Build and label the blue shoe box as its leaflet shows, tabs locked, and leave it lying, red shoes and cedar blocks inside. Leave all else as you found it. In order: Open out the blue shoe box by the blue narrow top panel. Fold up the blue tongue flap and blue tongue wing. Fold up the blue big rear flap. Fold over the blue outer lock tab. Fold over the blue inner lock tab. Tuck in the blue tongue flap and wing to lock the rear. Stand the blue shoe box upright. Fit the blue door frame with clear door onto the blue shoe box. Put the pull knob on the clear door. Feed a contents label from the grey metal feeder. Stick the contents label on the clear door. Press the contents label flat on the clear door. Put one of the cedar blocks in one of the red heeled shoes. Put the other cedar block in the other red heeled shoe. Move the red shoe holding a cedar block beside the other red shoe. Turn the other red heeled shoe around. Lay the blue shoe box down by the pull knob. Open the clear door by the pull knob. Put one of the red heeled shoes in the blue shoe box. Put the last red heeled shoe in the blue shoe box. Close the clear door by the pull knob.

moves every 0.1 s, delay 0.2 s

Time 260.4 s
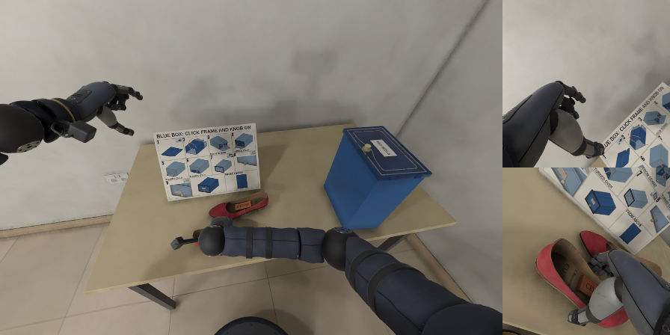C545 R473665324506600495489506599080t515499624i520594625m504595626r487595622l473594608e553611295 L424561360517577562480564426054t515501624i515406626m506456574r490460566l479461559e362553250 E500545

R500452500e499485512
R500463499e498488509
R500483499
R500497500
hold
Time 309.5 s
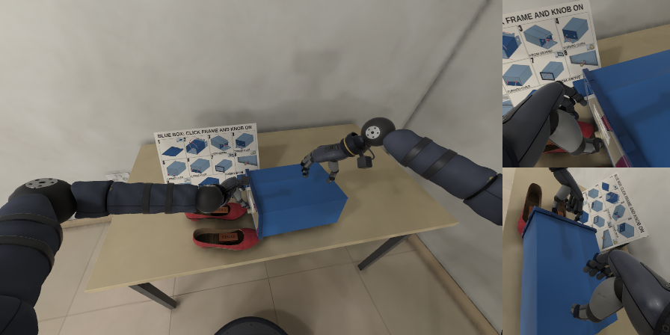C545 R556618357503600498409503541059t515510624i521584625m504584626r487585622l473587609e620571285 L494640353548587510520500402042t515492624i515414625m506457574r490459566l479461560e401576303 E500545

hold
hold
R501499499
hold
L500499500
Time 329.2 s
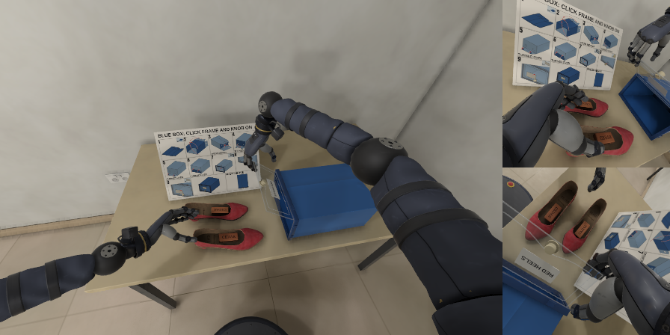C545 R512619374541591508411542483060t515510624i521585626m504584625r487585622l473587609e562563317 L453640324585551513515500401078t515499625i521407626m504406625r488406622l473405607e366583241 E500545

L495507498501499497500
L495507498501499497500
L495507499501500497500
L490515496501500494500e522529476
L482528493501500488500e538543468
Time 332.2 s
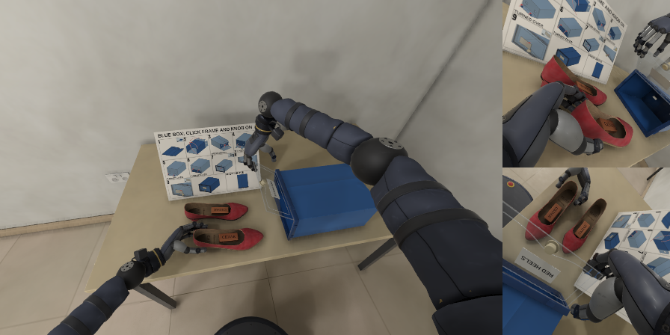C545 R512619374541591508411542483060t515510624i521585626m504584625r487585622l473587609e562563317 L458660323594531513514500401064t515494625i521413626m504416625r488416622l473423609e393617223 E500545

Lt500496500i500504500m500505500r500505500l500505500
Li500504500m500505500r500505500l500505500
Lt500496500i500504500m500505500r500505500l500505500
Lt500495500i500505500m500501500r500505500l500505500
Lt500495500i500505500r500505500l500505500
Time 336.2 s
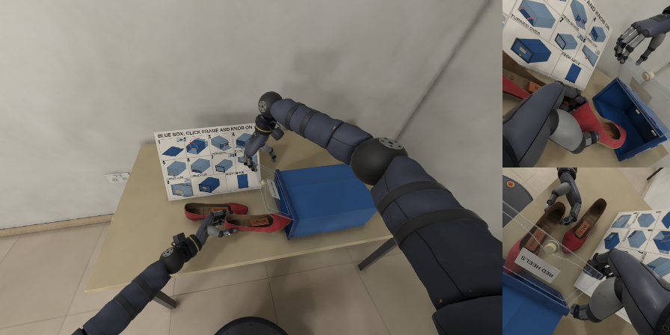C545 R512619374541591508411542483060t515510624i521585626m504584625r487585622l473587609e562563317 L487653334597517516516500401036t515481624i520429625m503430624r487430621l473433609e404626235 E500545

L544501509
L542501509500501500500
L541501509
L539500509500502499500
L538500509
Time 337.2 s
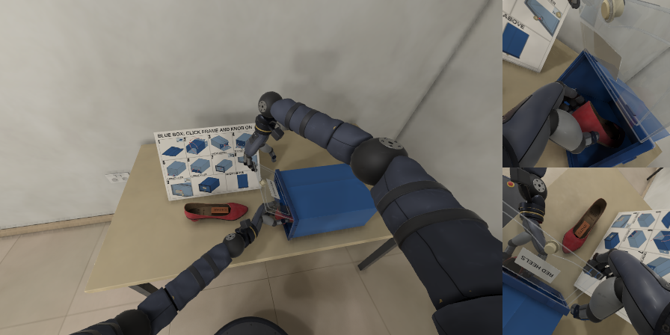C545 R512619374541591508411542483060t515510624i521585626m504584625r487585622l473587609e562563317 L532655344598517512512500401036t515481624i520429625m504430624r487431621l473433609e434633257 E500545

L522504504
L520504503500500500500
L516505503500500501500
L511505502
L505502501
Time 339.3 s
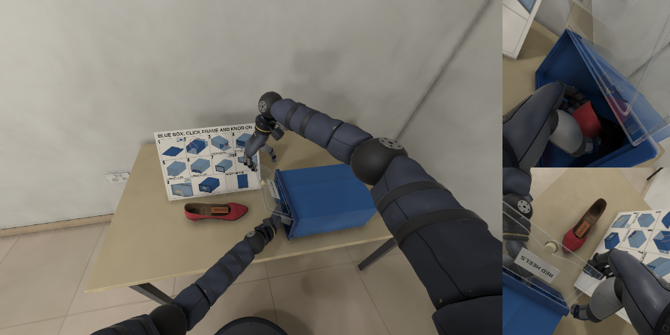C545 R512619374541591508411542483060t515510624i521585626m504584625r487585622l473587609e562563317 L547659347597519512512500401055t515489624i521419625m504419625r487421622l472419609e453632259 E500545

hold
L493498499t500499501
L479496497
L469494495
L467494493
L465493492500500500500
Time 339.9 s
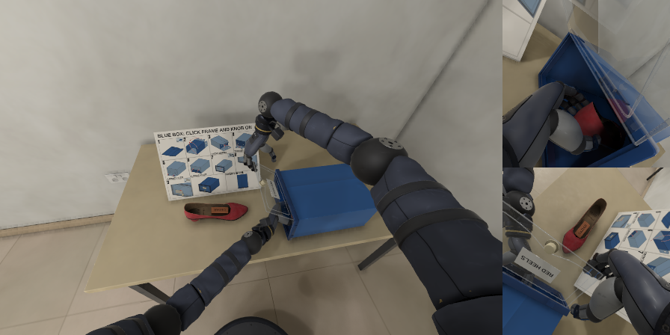C545 R511619374541591508411542483060t515510624i521585626m504584625r487585622l473587609e562563317 L543658347597519512512500401052t515487625i521420626m504420626r488420622l472418609e447633259 E500545

L460492491500500501500
L456491489500500502500
L454491488500500502500
L453490488500501502500
L454490488500501502500
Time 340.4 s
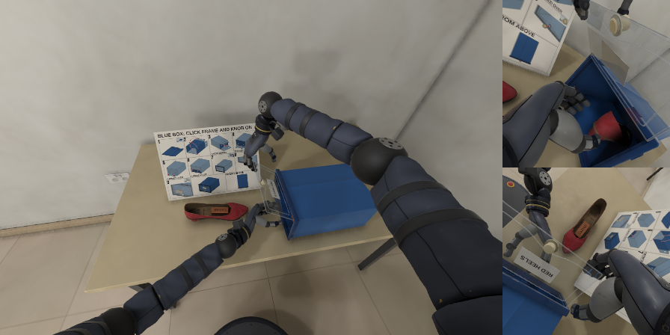C545 R512619374541591508411542483060t515510624i521585626m504584625r487585622l473587609e562563317 L522654342597521512513500401051t515486625i521420626m504420626r488420622l472418609e423631257 E500545

L465493490
L484497495
L497499499500500500500
hold
L501500501
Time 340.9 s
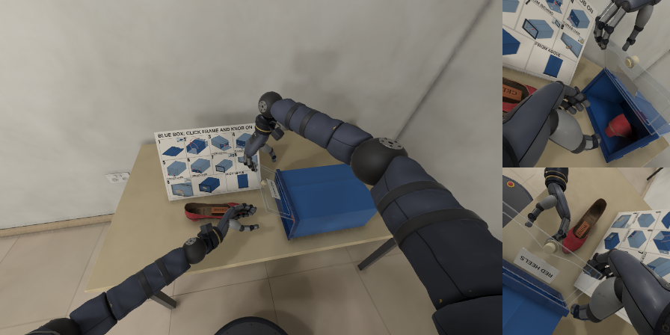C545 R512619374541591508411542483060t515510624i521585626m504584625r487585622l473587609e562563318 L502650337596524512512500401051t515486625i521420626m504420626r488420622l472418609e404624252 E500545

L500488501t500508500i500492500m500492500r500492500l500492499
L500467500t500513500i500487500m500486500r500487500l500488498
L495455501500500501500
L486456502r500494500
L473467504500499501500l500499499
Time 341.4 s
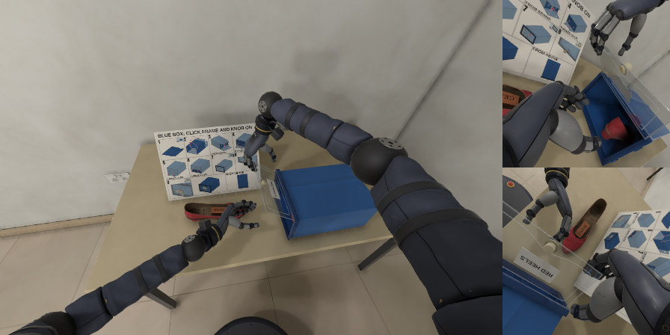C545 R512619374541591508411542483060t515510624i521585626m504584625r487585622l473587609e562563318 L502643337596524512512500401066t515493625i521413626m504413626r487412622l472410609e400621256 E500545

L460482505
L452493507500500501500
L450498507
L450500508500500501500
L451500508
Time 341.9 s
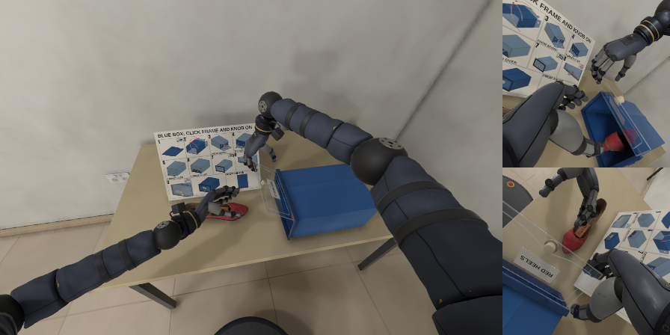C545 R512619374541591508411542483060t515510624i521585626m504584625r487585622l473587609e562563318 L485629340596527513513500401078t515500625i521407626m504407626r487406622l473409608e383605258 E500545

L451500508
L450500508500499501500
L450500508
L451500507
L452503507499500501500
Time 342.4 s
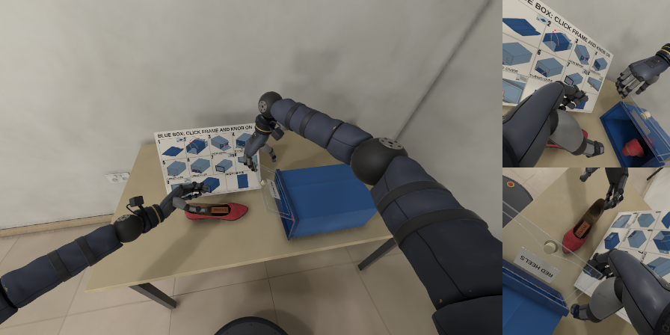C545 R512619374541591508411542483060t515510624i521585626m504584625r487585622l473587609e562563317 L460629343595528513514500401078t515500625i521407626m504406626r487406622l473409608e373595250 E500545

L453509507499499501500e496494494
L461520507500499501500
L476536504
L489546502
L497550500500499501500
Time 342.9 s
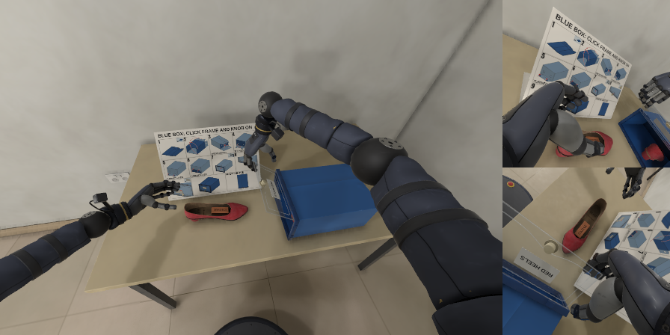C545 R512619374541591508411542483060t515510624i521585626m504584625r487585622l473587609e562563318 L432633348594530514515500401078t515500625i521407626m504406626r487406622l473409608e370590246 E500545

L501539500
L502518500
hold
hold
hold
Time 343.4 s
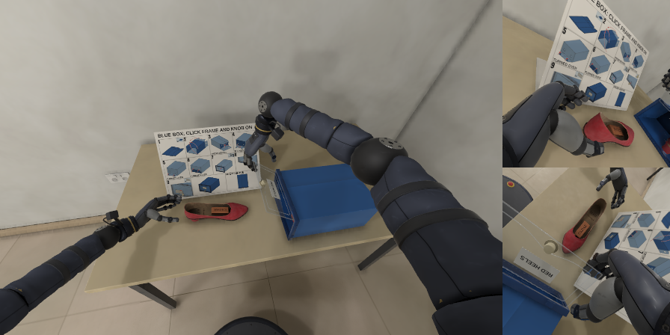C545 R512619374541591508411542483060t515510624i521585626m504584625r487585622l473587609e562563317 L429654348594530515516500401078t515500625i521407626m504406626r487406622l473409608e379603249 E500545

L500500500
L505502500
L514506502500499500500
L521509503
L523510503500499500500
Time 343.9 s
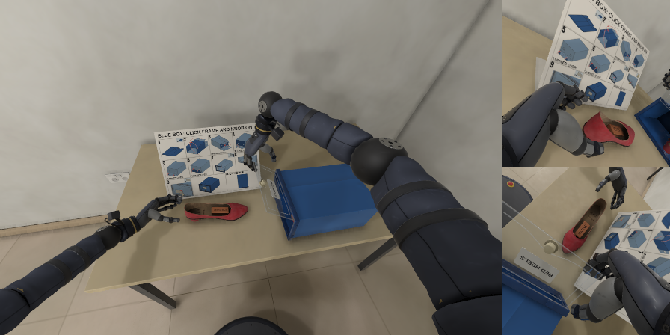C545 R512619374541591508411542483060t515510624i521585626m504584625r487585622l473587609e562563317 L431654349594531515516500401078t515500625i521407626m504406626r487406622l473409608e379603249 E500545

L523510502500499500500
L522510502500498500500
L517508502
L509504501
hold
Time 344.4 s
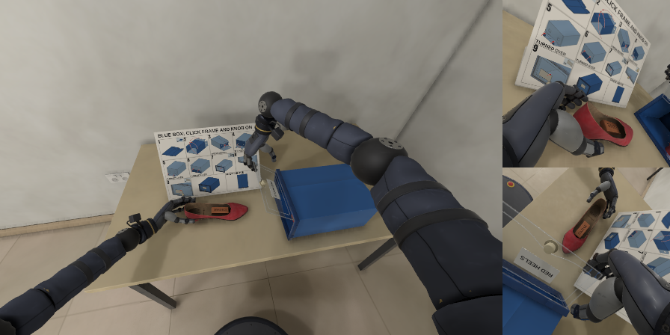C545 R512619374541591508411542483060t515510624i521585626m504584625r487585622l473587609e562563317 L443660350594530518518500402078t515500625i521407626m504406626r487406622l473409608e384609250 E500545

hold
Lt500498500i500503500m500504500r500504500l499505501
Lt500497500i500504500m500505500l499505501
Lr500505500l499503500
Lt500497500i500504500m500505500r500505500l500499499
Lt500497500i500504500m500505500r500505500l499497498
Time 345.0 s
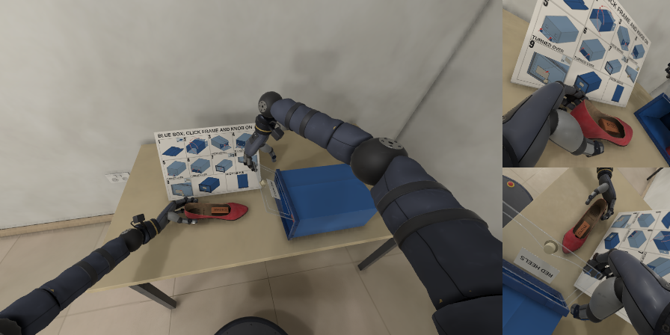C545 R512619374541591508411542483060t515510624i521585626m504584625r487585622l473587609e562563317 L444660350594531518519500402073t515498625i521410626m504410626r488409622l473415610e386610251 E500545

Lt500497500i500504500m500505500r500505500l499497498
Lt500497500i500504500m500505500r500505500l499492498
Lt500497500i500504500m500505500r500505500
Lt500497500i500504500m500505500r500505500
Lt500496500i500505500m500505500r500505500
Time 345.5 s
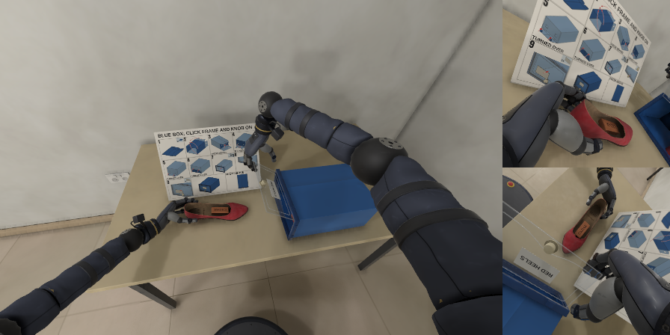C545 R512619374541591508411542483060t515510624i521585626m504584625r487585622l473587609e562563317 L444660350594531518519500402063t515494625i521416626m504417626r488417622l473416611e386610251 E500545

Lt500496500i500505500m500506500r500505500
Lt500496500i500505500m500506500r500505500
Lt500496500i500506500m500501500r500505500
Lt500496500i500506500r500505500
Lt500501500i500503500r500505500
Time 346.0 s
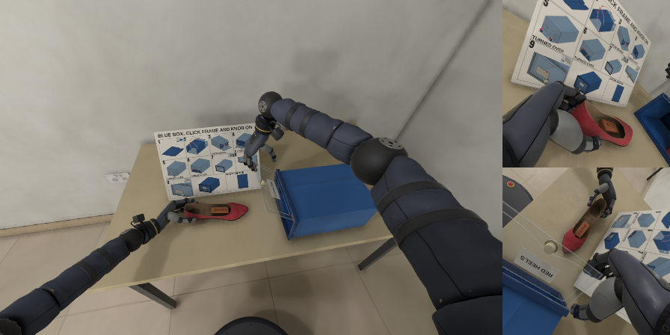C545 R512619374541591508411542483060t515510624i521585626m504584625r487585622l473587609e562563317 L444660350594531518519500402050t515489625i521423626m504425626r488425622l472410609e386610250 E500545

Lt501482497i500509498m500507498r500503499
Lt503463490i500518495m501512496r500505499l500501500
Lt505450482i499524492m501515495r500507498l500502501
Lt505453483i499524492m501513496l500503501
Lt505453482i499528491m500516496l500503501
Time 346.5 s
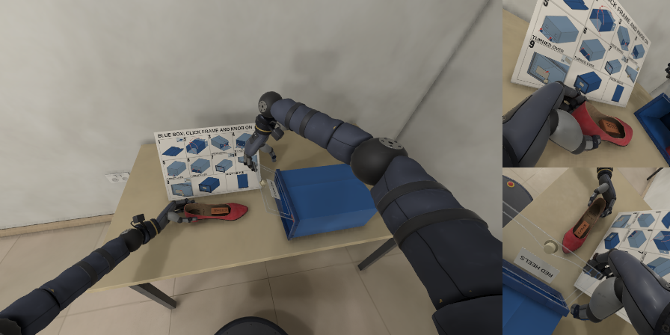C545 R512619374541591508411542483060t515510624i521585626m504584625r487585622l473587609e562563317 L444660350594531518519500402043t515486624i521427625m504428625r487428622l472410609e386610250 E500545

Lr501507498l500501500
hold
Lt504455482
L500498500m501514495l500501500
L500489500501500495500
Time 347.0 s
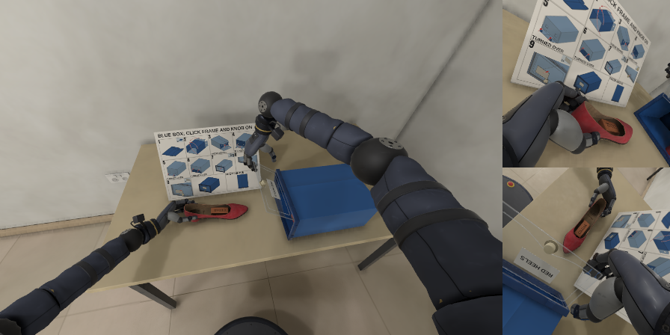C545 R512619374541591508411542483060t515510624i521585626m504584625r487585622l473587609e562563317 L444660350594531518519500402038t516482624i520429625m504430625r488431621l472413610e386611250 E500545

L502481501502500491500
L517484505501500492500e508508501
L532491510501501495500
L540496512
L539497512500500498500
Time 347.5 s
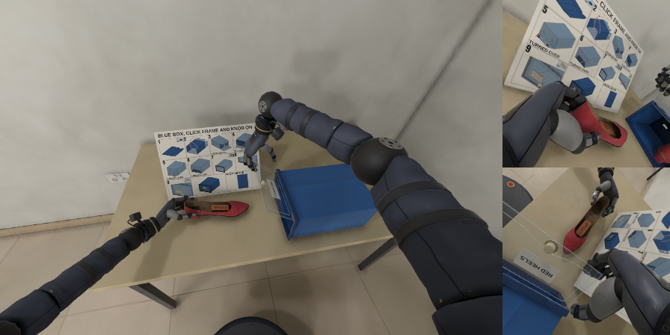C545 R512619374541591508411542483060t515510624i521585626m504584625r487585622l473587609e562563317 L447655351596522518519500402037t516482624i520429625m504430625r488431621l472414610e387612250 E500545

L532495509500500497500t503455482r500504500l500501500
L523493506
L512494503
L503497500500500499500t503455482r501506499l500501500
hold
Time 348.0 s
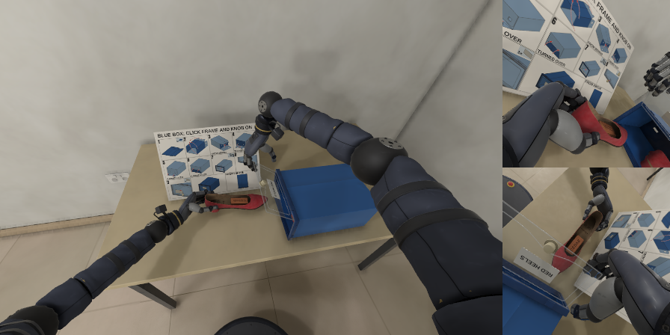C545 R512619374541591508411542483060t515510624i521585626m504584625r487585622l473587609e562563317 L465652357597518517518500402037t516482624i520429625m504430625r487431621l472415610e394617256 E500545

hold
L500499500
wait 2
Le497495505
Le493491508
L500500500501500499500e492491509
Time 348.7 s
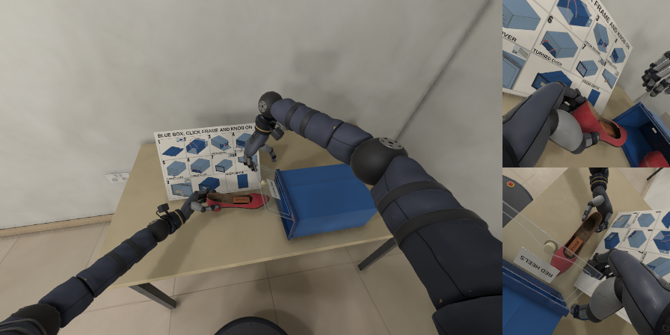C545 R512619374541591508411542483060t515510624i521585626m504584625r487585622l473587609e562563317 L466652357597518517518500402037t516482624i520429625m504430625r488431621l472416610e395617257 E500545

Le493491509
Le493490509
Le494490509
Le494489509
Lt502455482l500501500e494489510
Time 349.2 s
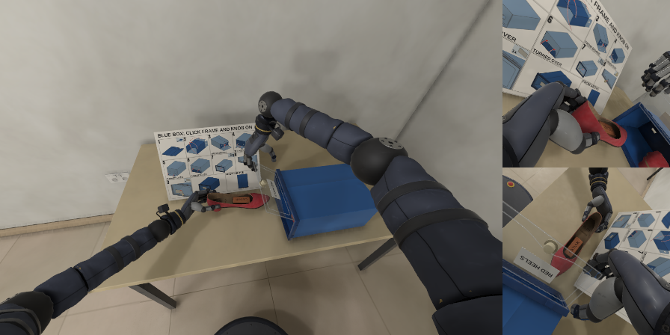C545 R512619374541591508411542483060t515510624i521585626m504584625r487585622l473587609e562563317 L466652357597517517518500402037t516482624i520429625m504430625r488431621l472416610e391611262 E500545

Le495489510
Le495488511
Le495487512
Le496487513
Le497486514
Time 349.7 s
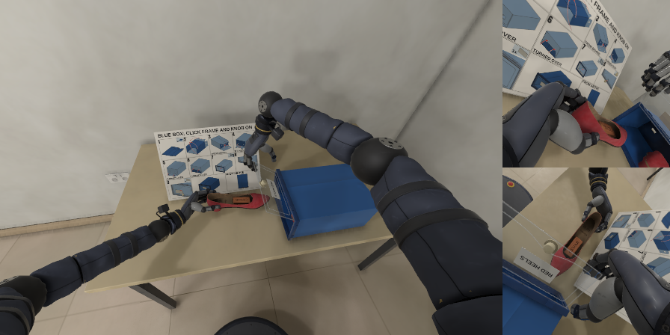C545 R512619374541591508411542483060t515510624i521585626m504584625r487585622l473587609e562563317 L466652357597517517518501402037t515482624i520429625m504430625r488431621l472417610e388605267 E500545

Le498485514
Le498485515
L509499501e503491514
L529500504e513506511
L545501506
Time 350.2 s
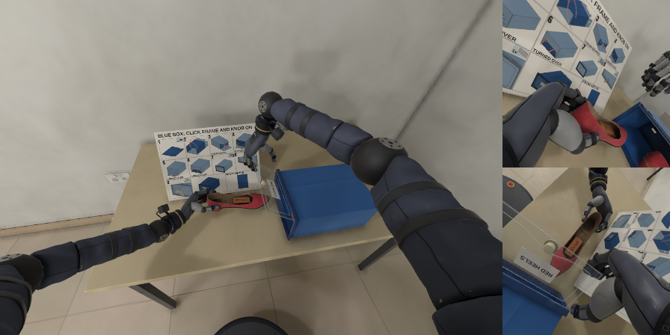C545 R512619374541591508411542483060t515510624i521585626m504584625r487585622l473587609e562563317 L466652357597517518518501402037t515482624i520430625m504430625r488431621l472417610e386598275 E500545

L549502507
L548501508
L548502507
L547501506500499500500
L544501505e533520502
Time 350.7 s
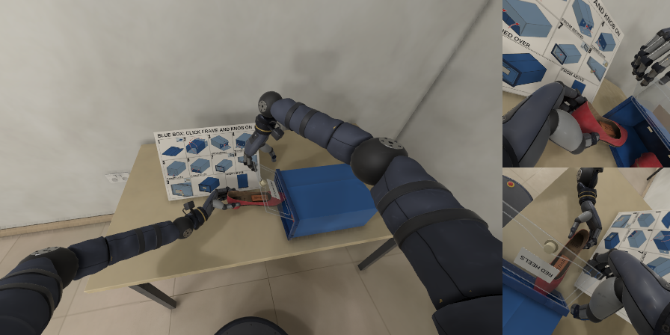C545 R512619374541591508411542483060t515510624i521585626m504584625r487585622l473587609e562563317 L488652361597517517517500402037t514482624i520430625m504430625r488431621l472417610e398606280 E500545

L542501504500499499500e534517502
L541500504500498499500e535516501
L540500504
L540500504500499500500
L538501504
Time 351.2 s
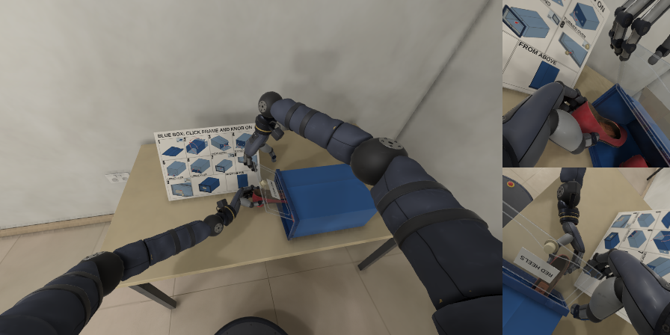C545 R512619374541591508411542483060t515510624i521585626m504584625r487585622l473587609e562563317 L512654364597517519519500402037t514482624i520430625m504430625r488431621l472417610e417617282 E500545

L533503503
L528503503500499499500
L526503503
L525503503
L522504503500500500500
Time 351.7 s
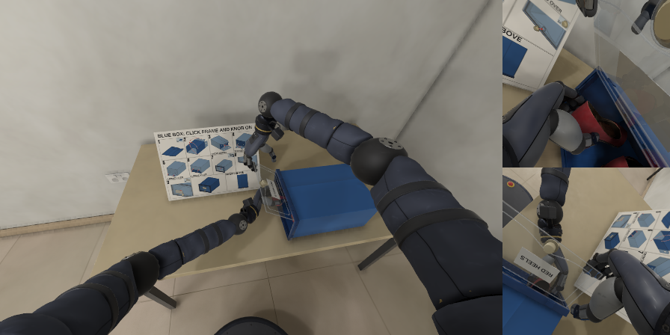C545 R512619374541591508411542483060t515510624i521585626m504584625r487585622l473587609e562563317 L532655366596517520520500402037t514482624i520430625m504430625r488431621l472417610e435620284 E500545

L519505503500500501500
L514505502
L509503501500500501500
hold
hold
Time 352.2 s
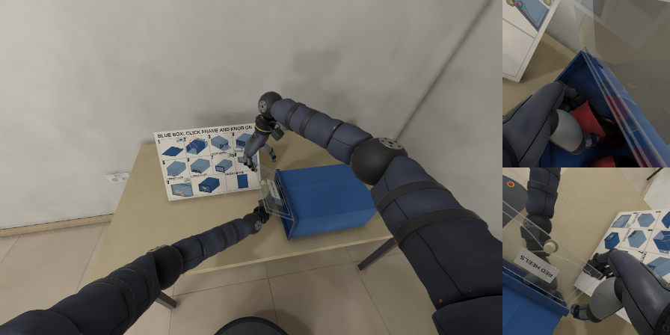C545 R512619374541591508411542483060t515510624i521585626m504584625r487585622l473587609e562563317 L543658368596518520520500402039t514483624i520429625m504430625r488430622l472417610e448618287 E500545

hold
Lt504452481i500526491r500507498
Lt502471493i500515496m500508497r500504499
Lt500497500i500502500m500501500r500501500
Lt500501500i499499500m500499500r500499500l500499500
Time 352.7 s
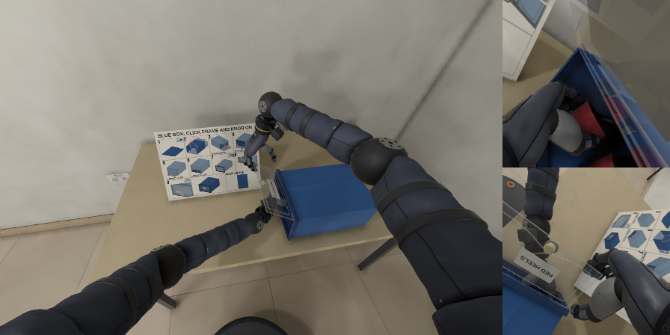C545 R512619374541591508411542483060t515510624i521585626m504584625r487585622l473587609e562563317 L544659368596519520520500402041t514485624i521429626m504429625r488430622l472417610e449618287 E500545

Lt500501500i500498500m500498500r500497500l500497500
Lt501501500i500497500m500497500r500496500l500496500
L500500500t501503499i500494499m500494500r501492500l500493499
Lt501501499i500494499m500493500r500493500
Lt501498500i500496500m500496500l500498499
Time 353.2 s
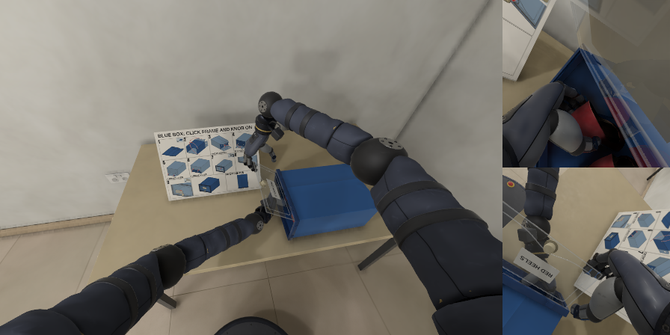C545 R512619374541591508411542483060t515510624i521585626m504584625r487585622l473587609e562563317 L544658368596519520520500402049t514489624i521425626m504426625r487426622l472414610e449618287 E500545

Lt501497501l500502500
Lt500497501
L494499498t500497500l500503500
L481497496t500497500l500504500e477506494
L470495495t500497500l500504500e467507491
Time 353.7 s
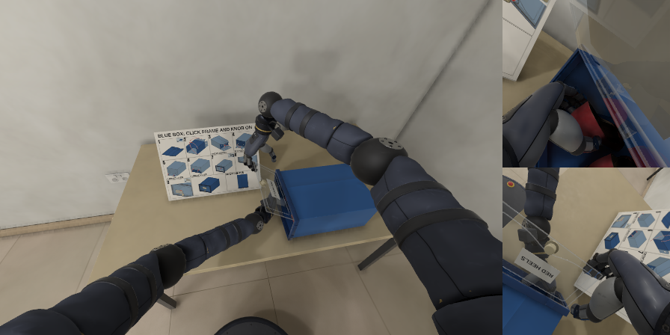C545 R512619374541591508411542483060t515510624i521585626m504584625r487585622l473587609e562563317 L544658368596519520520500402054t515489624i521420626m503420625r487420622l472411609e449618287 E500545

L466494495l500504500e464506489
L464493494500500500500t500499500e464505488
L461492494500500501500e461503486
L456490495500500502500t500501500e459500486
L453490495500500502500e458496486
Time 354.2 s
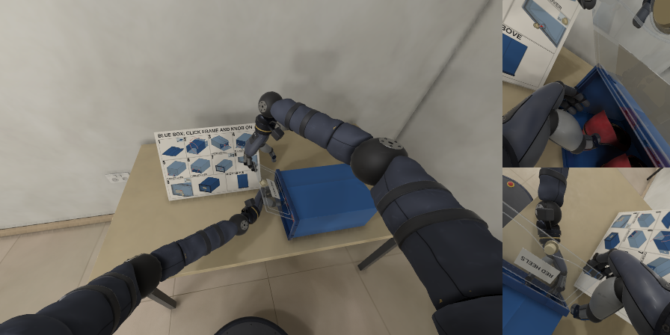C545 R512619374541591508411542483060t515510624i521585626m504584625r487585622l473587609e562563317 L529656366596519520521500402051t515486624i521420626m503420625r487420622l472418609e433621282 E500545

L452490495499500502500e458493487
L452489495499500502500e459489488
L462491495
L482495498
hold
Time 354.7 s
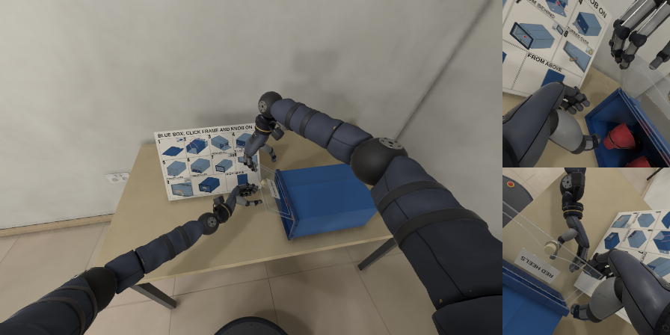C545 R512619374541591508411542483060t515510624i521585626m504584625r487585622l473587609e562563317 L503651363595524520521500402051t515486624i521420626m503420625r487420622l472418609e410619274 E500545

L501499500
hold
hold
hold
L501500500500500501500
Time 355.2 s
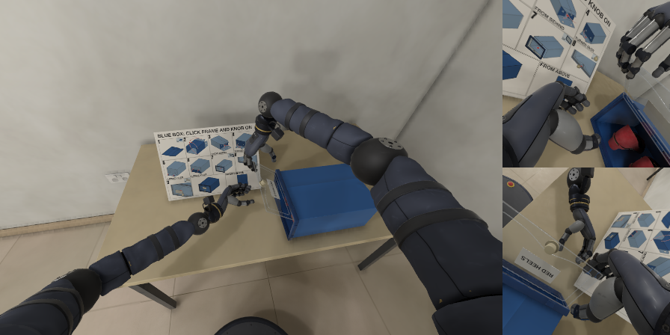C545 R512619374541591508411542483060t515510624i521585626m504584625r487585622l473587609e562563317 L498650362595524520521500402051t515486624i521420626m503420625r487420622l472418609e406617273 E500545

hold
hold
hold
Lt500501500i500499500m501501500
Lt500507501i499492501m501512495r500507498l500502500
Lt500516501i497483501m501526479r501527486l502517498
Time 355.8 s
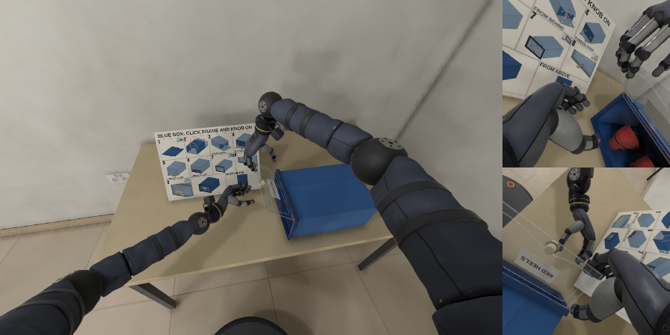C545 R512619374541591508411542483060t515510624i521585626m504584625r487585622l473587609e562563317 L498650362595525520521500402051t515486624i521420626m504420625r487420622l472418609e407618273 E500545

Lt500522499i495479498m501531462r502537466l506539481
Lt501518498i496484497m502522461r502529454l506538462
Lt500510498m501509473r502513464l505521458
Lt500504499r501503483l501505471
Lm500501495l500500488
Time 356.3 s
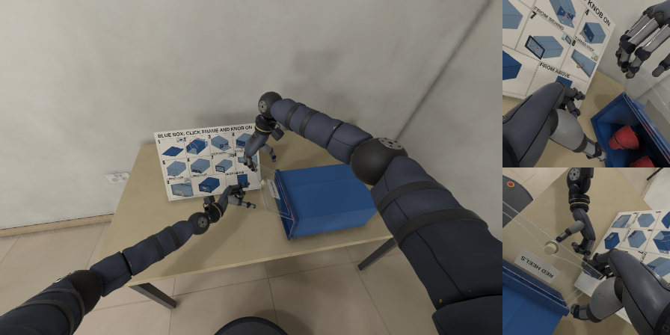C545 R512619374541591508411542483060t515510624i521585626m504584625r487585622l473587609e562563317 L498650362595525520521500402069t515510624i516397625m506455583r490460579l479460580e407618273 E500545

Lm500500498r500499495l500500496
Lr500500498
Lr500500498l500500499
Lr500500499
hold
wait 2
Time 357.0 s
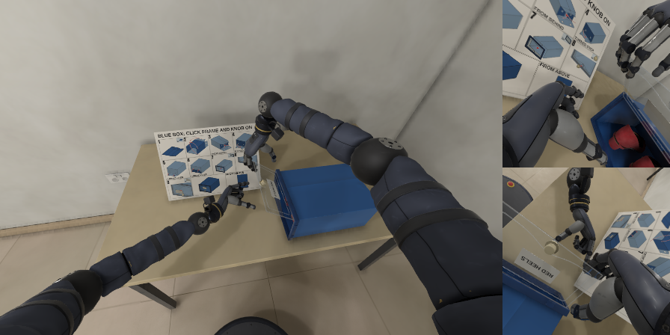C545 R512619374541591508411542483060t515510624i521585626m504584625r487585622l473587609e562563317 L498650362595525520521500402072t515512623i516394624m506456575r490460567l479461560e407618273 E500545

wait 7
L479490497500501500500t500494502i499513502
L459479495t500489501i499518502e463480492
L451473494500502501500t500489501i500515501e455470493
L458473492500503502500t500489500i500511500e458465495
L477476490499503504500t500490500i500511500e478488485
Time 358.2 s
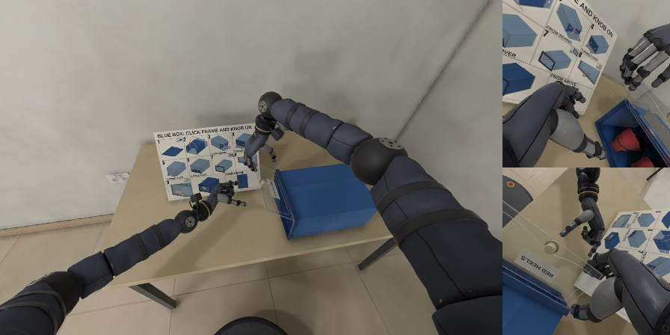C545 R512619374541591508411542483060t515510624i521585626m504584625r487585622l473587609e562563317 L487644361595525519520500402056t515504625i515409626m506456575r490460567l479461560e398613271 E500545

L491481492498501507500t500489500i500511500e498511475
L494485494498500508500t500489500i500511500e504515478
L494484495499500508500t500490500i500505500e501508486
L500482492499500509500t500490500i500506500e503508490
L508477490498500513500t500491500i500505500e509510495
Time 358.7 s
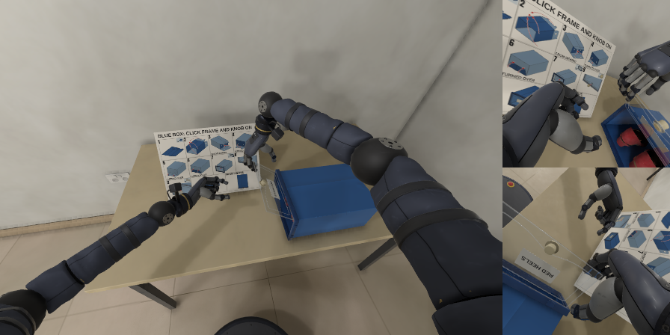C545 R512619375541591508411542483060t515510624i521585626m504584625r487585622l473587609e562563318 L476634357592536516517500401032t515487625i515425626m506456575r490460567l479461560e389610262 E500545

L515474488497500517500t500498499i500506499e512509505
L519473487497500519500t501484496i502520495m500500497r500500498l500499498
L520474487497500519500t500498499i500503499m500500499r500500499l501500500
L519475488497500518500t501485497i502512497m500500498r500499498l500500499
L519475487496500518500t500504502i499490502m500500502r500500501l500500501
